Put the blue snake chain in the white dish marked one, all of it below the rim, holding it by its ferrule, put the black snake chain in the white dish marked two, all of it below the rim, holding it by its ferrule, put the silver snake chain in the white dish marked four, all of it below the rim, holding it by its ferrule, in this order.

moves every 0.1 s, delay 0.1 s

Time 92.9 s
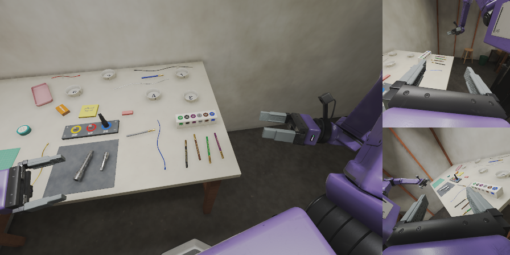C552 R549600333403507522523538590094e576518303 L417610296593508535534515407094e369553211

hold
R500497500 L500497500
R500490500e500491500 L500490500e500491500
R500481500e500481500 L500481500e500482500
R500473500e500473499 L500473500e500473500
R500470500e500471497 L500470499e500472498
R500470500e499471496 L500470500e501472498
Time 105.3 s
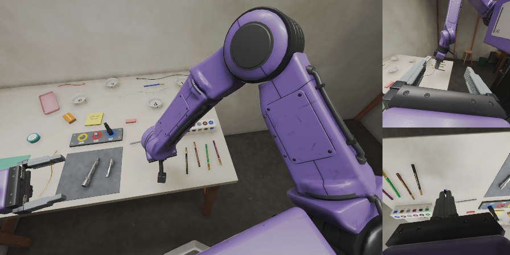C552 R471651336490594532404500471004e525533313 L417609296593508535534515407094e370553211

R495440525e534480497
R494439525502500500500e531483497
R494439526e528486497
R496440526502500500500e525488496
R498441527502501500500e523490496
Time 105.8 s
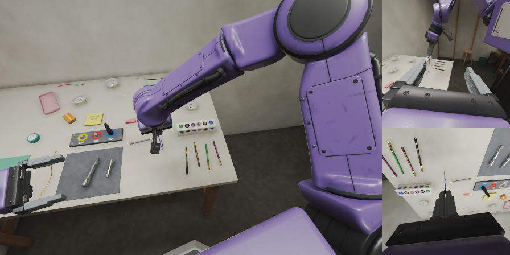C552 R469625346489593534404500470004e539524312 L417609296593508535534515407094e369553211

R503445528502502501500
R508450529501503501500
R515457530501504500500
R522464531501506500500
R531472532501507500500e523498499
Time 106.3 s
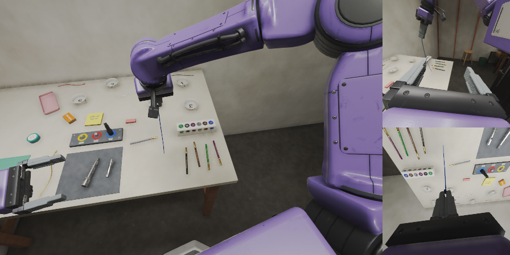C552 R471603358490593536404499474004e549520310 L417609296593508535534515407094e369553211

R538479532501509500500e526500500
R546485533501510500500e528502501
R552491532501512500500e529502499
R556496531500512500500e530503499
R559499530500513499500e530504498
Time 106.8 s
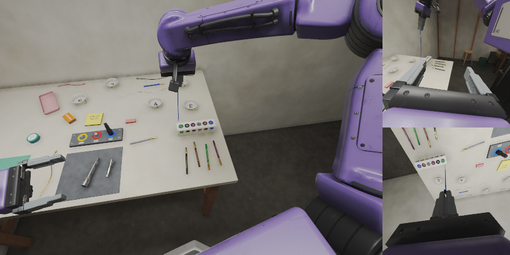C552 R490595372494592538401499488004e560520310 L417609296593508535534515407094e369553211

R561500528500513499500e530504497
R563500526500513499500e531505496
R564500523500513500500e531505494
R565500520500513499500e531506493
R565500517501513499500e531507491
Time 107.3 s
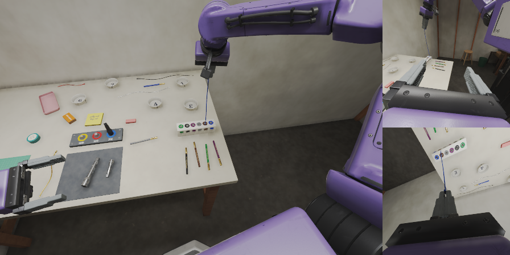C552 R516595384502592538400499507004e574522309 L417610296593508535534515407094e369553211

R565500514500513499500
R566501511500513500500
R567501508500513500500e531509487
R567501505500513499500e532510486
R567502503500513499500
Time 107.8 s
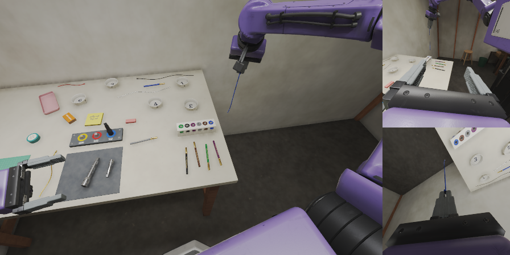C552 R545595390509592538403499526004e588526304 L417609296593508535534515407094e369553211

R568502500500513499500
R567503497500512499500e529512481
R561502494500511499500e527513482
R554503493500510499500e537536487
R551503492500510499500e547570492
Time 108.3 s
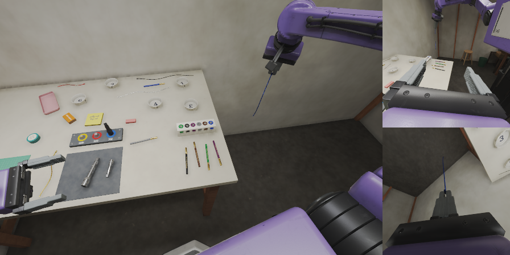C552 R573596389516592535409499543004e601531297 L417610296593508535534515407094e369553211

R555504491500511499500e548596493
R561504490500512499500
R562505488500512499500
R556504487500512499500
R547503488500510499500e506541490
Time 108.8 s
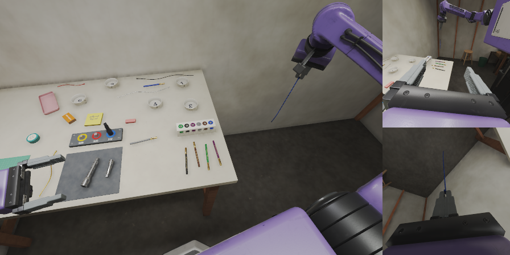C552 R596598385521592533417499556004e617565293 L417609296593509535534515407094e369553210

R540502490500509498500e504523490
R532501492500507498500e503512492
R525501494500505499500e503507492
R516500496
R509500497500502500500
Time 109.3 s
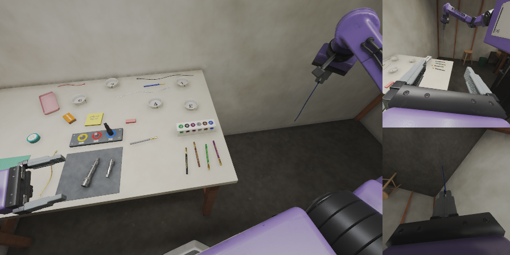C552 R612600381525592530424500564004e620578289 L417610296593508535534515407094e369554211

hold
hold
hold
R501500500
hold
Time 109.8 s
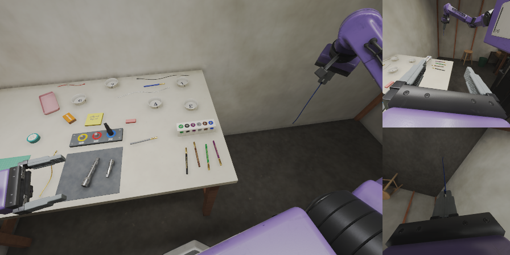C552 R613600381526592530424500566004e620578288 L417610296593508535534515407094e369554211

hold
B501500503
B505500512
B509500524
R497500502 B514500537
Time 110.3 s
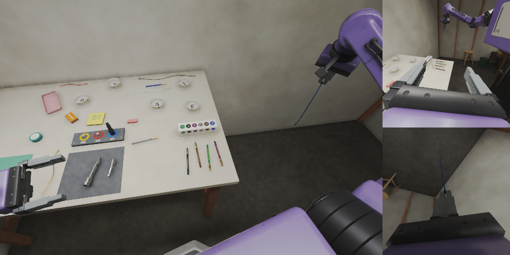C552 R613600381525592530424499565004e620579287 L417609297593509535534515407094e369554212

L497501501 B518501547
B523501558
R498500501 B526502566
R498499501 B529502573
B531502578
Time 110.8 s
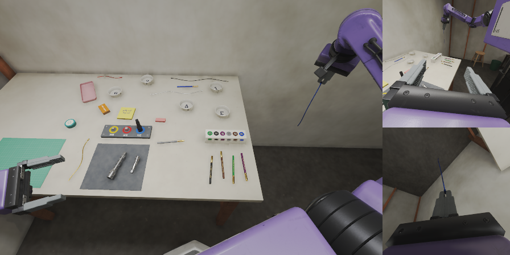C552 R613600381525592530424500565004e622578284 L417609296593509535534515407094e369554213

L499500499 B532502580
R499500500 B533503583
R499500500 B533503584
B532503581
B530502575
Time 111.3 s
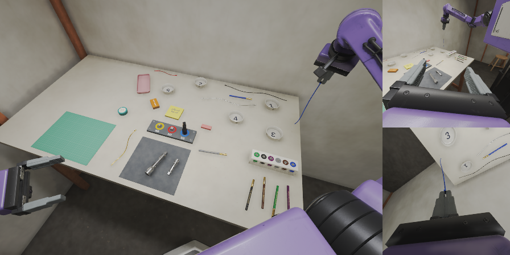C552 R613600381526592530424500566004e622578284 L417610296593509535534515407094e370554212

B528502569
R501499498 B525502562
L501500499 B521501555
R501499498 B517501543
B513501532
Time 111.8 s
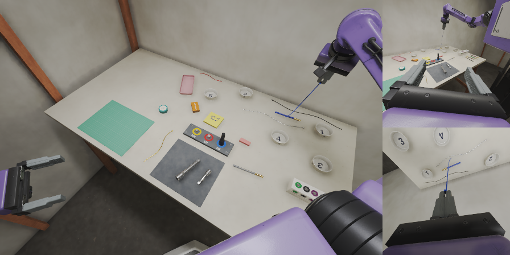C552 R613600381526592530424500566004e622578286 L417610296593508535534515407094e370554211

R502500498 L501499500 B508501521
R502500498 L502499500 B504501507
R503500498 L502499500 B508500492
B518500476
R502500501 B532499459
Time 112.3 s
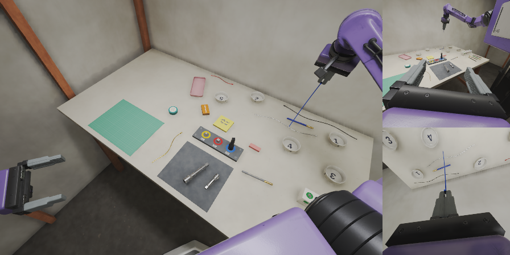C552 R613599381526592530424500565004e619578290 L417609297593508535534515407094e369554210

R500502504 L499502506 B543498443
L500502507 B552497431
R502503503 B558496425
R503501500 B560496423
B559496424
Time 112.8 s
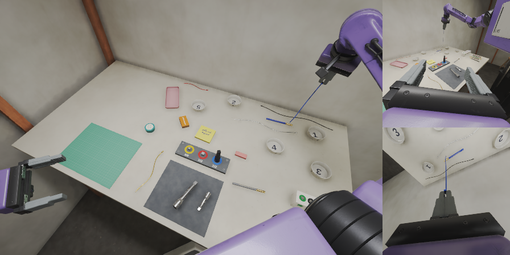C552 R614599380526592530424500566004e620579288 L418610297593508535534515407094e371554204

R501500499 B554496431
B546497439
B536498454
R500498498 B524499471
L500498496 B511499487
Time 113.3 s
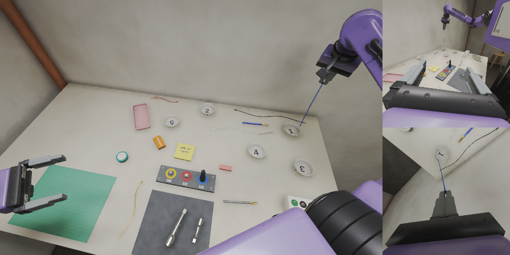C552 R614600380525592530424500565004e620579287 L418610296593509535534514407094e370553207

R498498498 L499499495
hold
hold
hold
hold
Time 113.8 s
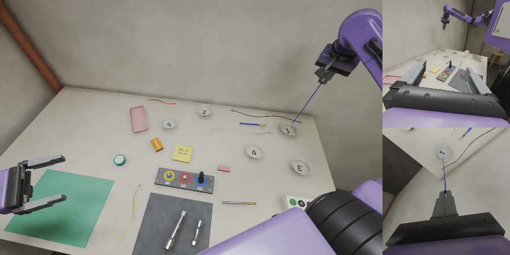C552 R614599381526592530424500565004e620578289 L417610297593508535534515407094e369554211

hold
hold
hold
B500500500
hold
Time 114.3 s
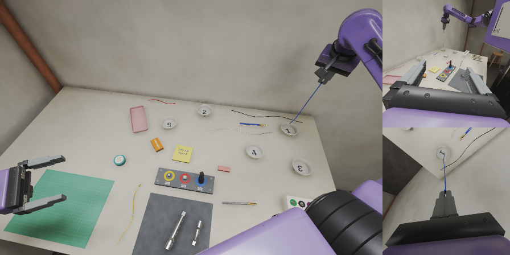C552 R614600381526592530424500565004e620578289 L417610296593508535534515407094e369554211

hold
hold
hold
hold
hold
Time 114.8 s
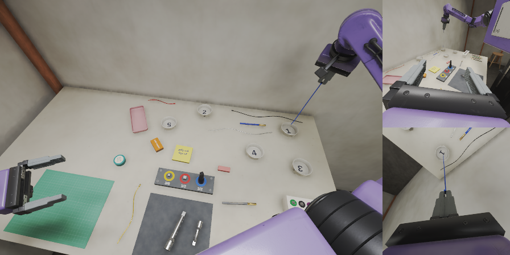C552 R614600381526592530424500565004e620578288 L417610296593508535534515407094e369554211

hold
hold
hold
hold
hold
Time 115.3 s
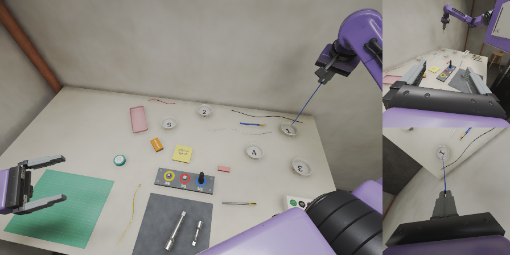C552 R614600381526592530424500565004e620578288 L417610296593508535534515407094e369554211

hold
hold
R500507500
R500514499499500501500e501503497
R499521497e502503495
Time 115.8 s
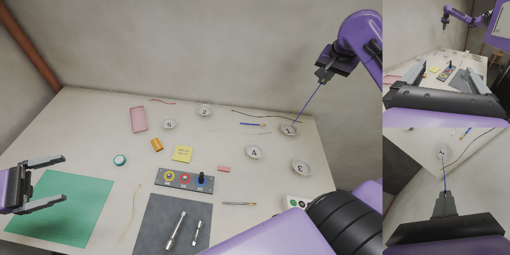C552 R614601381525592530424500566004e620579288 L417610296593508535534515407094e369554211

R498524496e503504492
R500526493
R503526491499500501500
R508526492
R512525496
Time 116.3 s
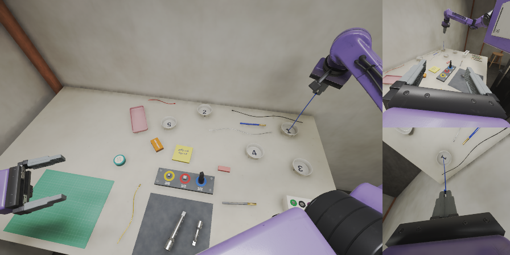C552 R614611378524593529424500566004e621582285 L417610296593508535534515407094e369554211

R513526503
R510526510
R504526515500500500500
R497525517
R490525514
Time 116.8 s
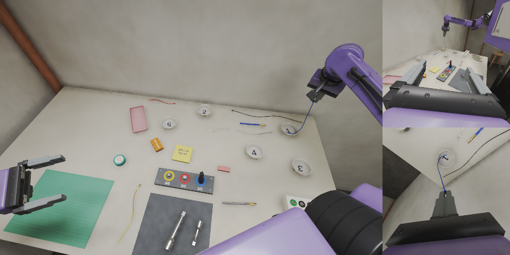C552 R618623381524593527425500566004e621583284 L417610296593509535534515407094e369554211

R486525510
R483525504
R482525499
R483525492
R487525487
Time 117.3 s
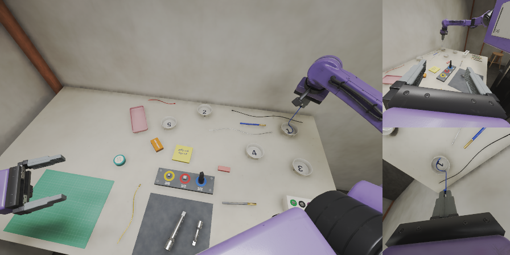C552 R612634384524593528425500566004e620578288 L417610296593508535534515407094e369554211

R494526483
R500526482
R506526484
R511526487e501518486
R515525493e500514490
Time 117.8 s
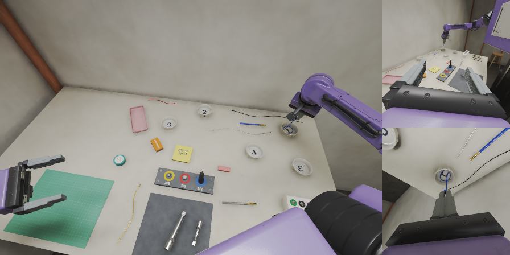C552 R610645377524593528424500566004e621584282 L417610296593508535534515407094e369554211

R518526498
R517526504
R514526508
R509525512
R503526513
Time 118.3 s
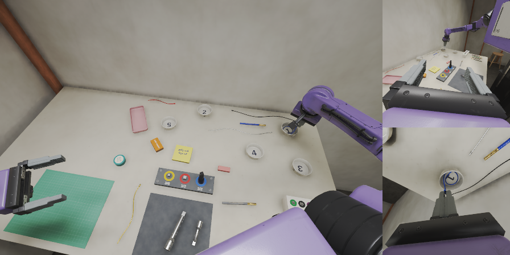C552 R617657378524593528425500566004e621587282 L417610296593509535534515407094e369554211

R498525512
R494524510e478441548
R491522506
R487521502
R488515499
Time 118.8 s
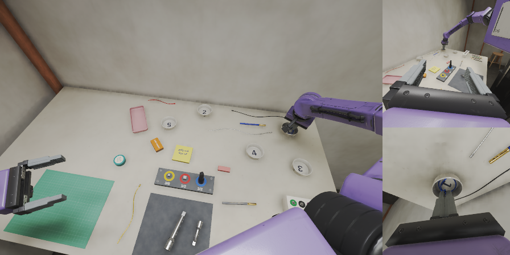C552 R616667382524593528425500566004e615567298 L417610296593508535534515407094e369554211

R492510498
hold
R498502499
hold
hold
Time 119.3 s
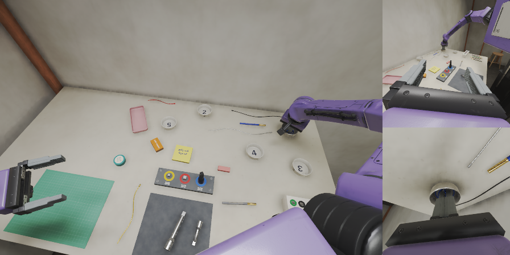C552 R613671381524593528425500566004e611565303 L417610296593508535534515407094e369554211

hold
hold
hold
hold
hold
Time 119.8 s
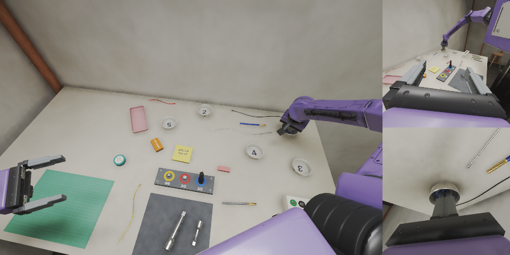C552 R613671381524593528425500566004e611565303 L417610296593508535534515407094e369554211

hold
hold
hold
hold
hold
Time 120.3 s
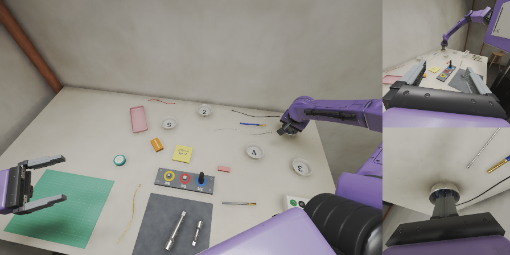C552 R613671381524593528425500566004e611565303 L417610296593508535534515407094e369554211

hold
hold
R500500500500500500510
R500500500500500500509
hold
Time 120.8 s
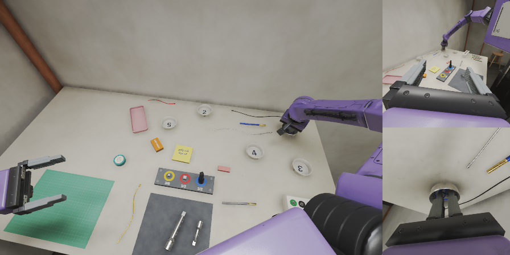C552 R613671381524593528425500566014e611565303 L417610296593508535534515407094e369554211

hold
hold
hold
hold
hold
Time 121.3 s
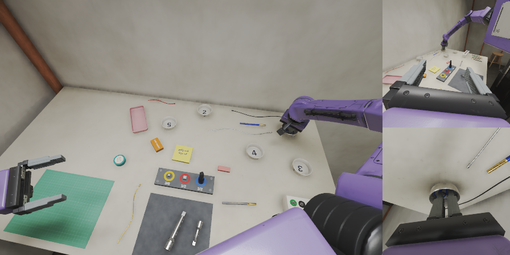C552 R613671381524593528425500566013e611565303 L417610296593508535534515407094e369554211

hold
hold
hold
hold
R500493500
